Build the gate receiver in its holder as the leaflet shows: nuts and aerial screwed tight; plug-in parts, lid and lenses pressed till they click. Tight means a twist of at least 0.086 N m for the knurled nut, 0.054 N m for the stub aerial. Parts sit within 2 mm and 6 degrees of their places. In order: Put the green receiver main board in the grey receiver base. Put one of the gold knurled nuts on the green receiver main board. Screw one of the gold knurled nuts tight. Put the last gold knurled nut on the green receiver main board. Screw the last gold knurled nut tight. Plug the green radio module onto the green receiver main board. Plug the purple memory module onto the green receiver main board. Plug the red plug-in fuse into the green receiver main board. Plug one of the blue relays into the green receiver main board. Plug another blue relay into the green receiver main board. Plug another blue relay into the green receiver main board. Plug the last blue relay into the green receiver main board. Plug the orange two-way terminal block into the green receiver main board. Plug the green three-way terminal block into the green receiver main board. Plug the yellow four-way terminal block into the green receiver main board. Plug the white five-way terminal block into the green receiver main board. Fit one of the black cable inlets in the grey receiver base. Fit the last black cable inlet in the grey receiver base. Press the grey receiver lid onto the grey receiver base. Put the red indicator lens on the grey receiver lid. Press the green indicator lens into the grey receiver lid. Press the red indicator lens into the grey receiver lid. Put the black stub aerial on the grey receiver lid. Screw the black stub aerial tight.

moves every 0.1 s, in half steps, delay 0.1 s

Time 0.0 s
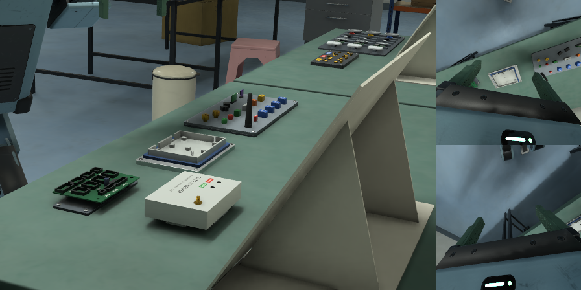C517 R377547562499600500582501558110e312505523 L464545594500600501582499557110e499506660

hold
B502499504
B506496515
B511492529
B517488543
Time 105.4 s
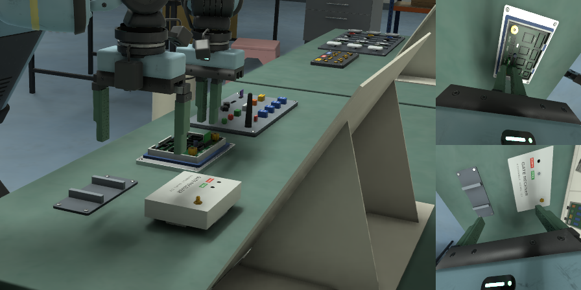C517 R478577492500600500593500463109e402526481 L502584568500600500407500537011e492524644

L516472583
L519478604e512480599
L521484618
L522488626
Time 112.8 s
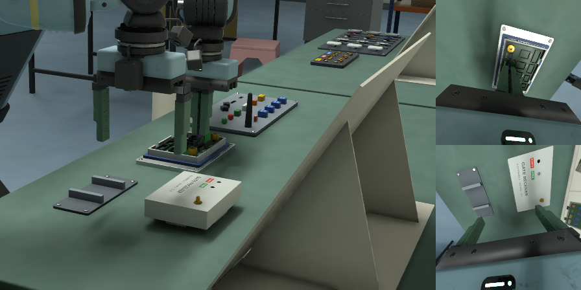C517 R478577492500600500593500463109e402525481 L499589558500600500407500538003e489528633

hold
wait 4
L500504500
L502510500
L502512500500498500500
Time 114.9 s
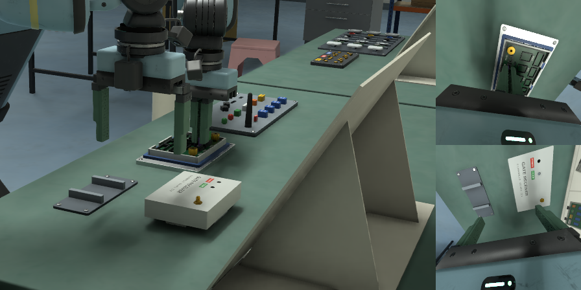C517 R478577492500600500593500463109e402525481 L499593558500600500407500537003e489529633

L500524500
L500524500
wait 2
L500512500
L500502500
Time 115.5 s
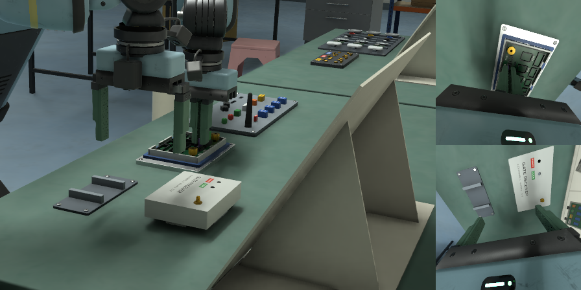C517 R478577492500600500593500463109e402525481 L499593558501600500407500537003e489529633

L500496500
L500494500
hold
L500496500
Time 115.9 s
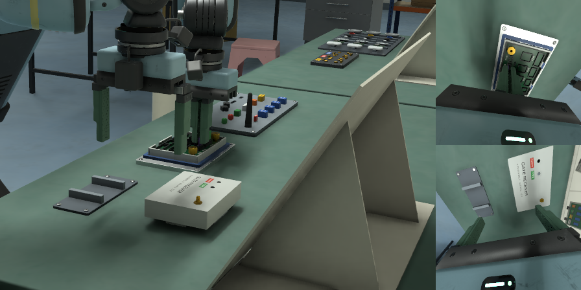C517 R478577492500600500593500463109e402525481 L499593558500600500407500537003e489529633

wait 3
L500500500
L500504500500500500510
L500504500500500500508
hold
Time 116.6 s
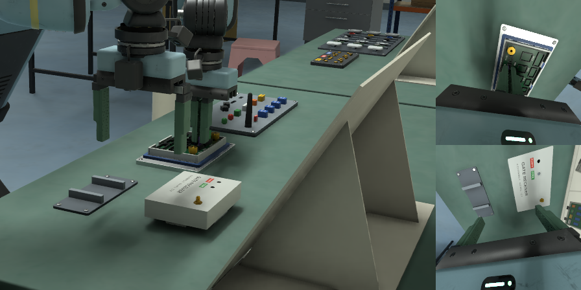C517 R478577492500600500593500463109e402525481 L499593558500600500407500537011e489529633

hold
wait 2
L500490500
L500478500
L502466504
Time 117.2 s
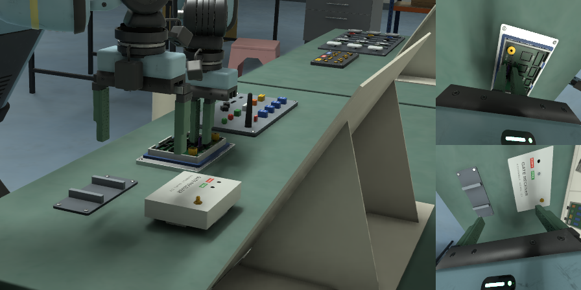C517 R478577492500600500593500463109e402525481 L499592558500600500407500537011e489527633

L505460509500500500503
L511458527
L520460548
L533464570
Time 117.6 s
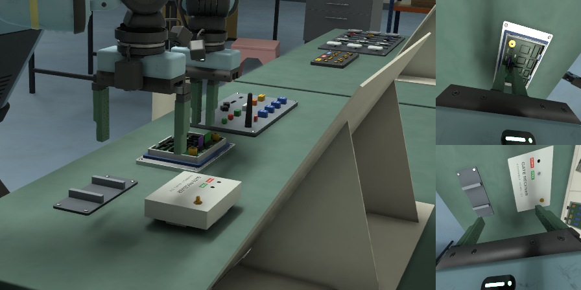C517 R478577492500600500593500463109e402525481 L500583562501600500407500537014e490523639

L541468588
L547476603
L552484612e513490601
L555492616e505494606
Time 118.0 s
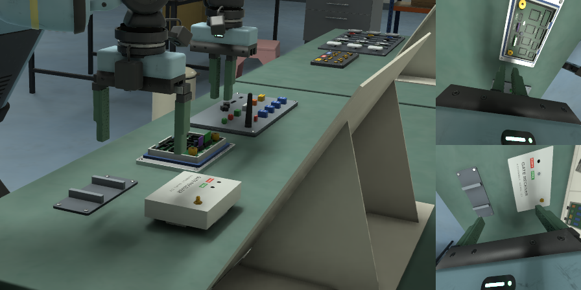C517 R478577492500600500593500463109e402525481 L510577582500600500407501537014e494520660

L553502614e500502599
L548512607502502500500
L542524594
L531540571
